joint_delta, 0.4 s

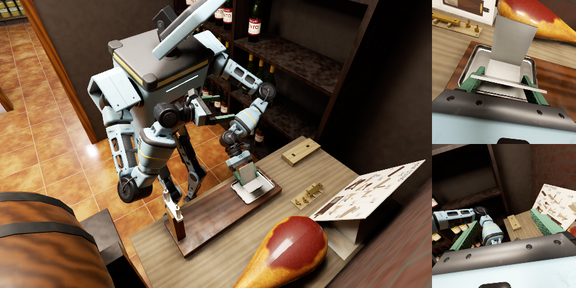R joints 61 23 -23 142 -116 69 14, 381 -18 440, 38 91 -16, 92 -39 -3, 110. L joints 83 27 -106 111 -2 -73 -80, 498 44 67, 81 -19 -55, -20 -98 3, 80. Torso joints 467. Base. Camera 827 -551 942, -48 53 -70, 74 68 1

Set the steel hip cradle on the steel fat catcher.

L495497498490506500498526 B500500500
